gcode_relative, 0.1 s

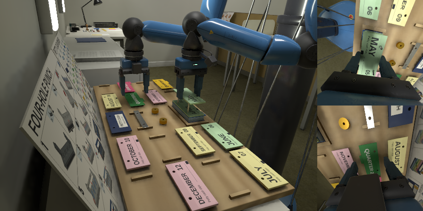R 469 -151 68, 0 1 -100, 100 0 0, 79. L 320 0 96, 0 0 -100, 100 0 0, 55. Base. Camera 667 635 372, -32 -85 -41, -94 34 3

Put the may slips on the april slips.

T2 G91 G1 X0.0 Y0.0 Z-9.8 A0.0 B0.0 C0.0 S49.1
